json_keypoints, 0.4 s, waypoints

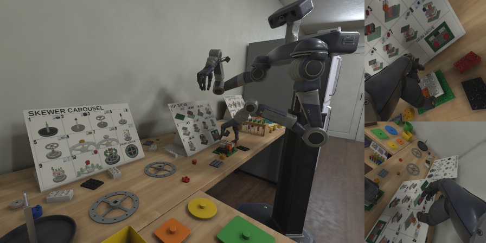R 455 -96 353, 0 -1 -100, 68 74 -1, 38, tips 15 20 125, 24 73 126, 6 73 126, -10 40 66, -22 39 59. L 331 22 66, 0 0 -100, -74 67 0, 50, tips 16 -6 122, 15 -98 126, 6 -44 75, -10 -40 66, -21 -40 59. Base. Camera 634 961 373, -4 -98 -21, -100 3 2
{"right": {"points": [455.6, -95.0, 472.6, 435.7, -117.1, 352.7, 475.0, -74.4, 352.4], "thumb": [14.7, 20.2, 124.5], "index": [23.8, 73.4, 125.6], "middle": [6.2, 73.0, 125.5], "ring": [-10.2, 40.0, 65.8], "little": [-21.6, 38.7, 59.2]}, "left": {"points": [331.0, 22.4, 185.7, 304.8, 45.8, 65.6, 357.1, -1.4, 65.7], "thumb": [15.5, -5.6, 122.2], "index": [15.5, -98.5, 126.0], "middle": [6.1, -43.6, 74.5], "ring": [-9.7, -40.3, 65.8], "little": [-21.1, -39.5, 59.0]}, "base": [0.0, 0.0, 0.000]}

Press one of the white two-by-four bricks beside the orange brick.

{"right": {"points": [455.7, -94.9, 472.5, 435.7, -117.1, 352.7, 475.1, -74.4, 352.3], "thumb": [14.7, 20.3, 124.5], "index": [23.8, 73.3, 125.6], "middle": [6.1, 73.0, 125.5], "ring": [-10.3, 40.8, 64.9], "little": [-20.9, 38.8, 58.4]}, "left": {"points": [332.2, 22.8, 185.1, 307.4, 44.3, 65.4, 354.8, 1.5, 64.9], "thumb": [15.5, -14.3, 108.4], "index": [15.5, -101.5, 125.1], "middle": [6.3, -43.4, 75.2], "ring": [-9.7, -40.2, 65.7], "little": [-21.6, -39.5, 58.4]}, "base": [0.1, -0.1, 0.000]}
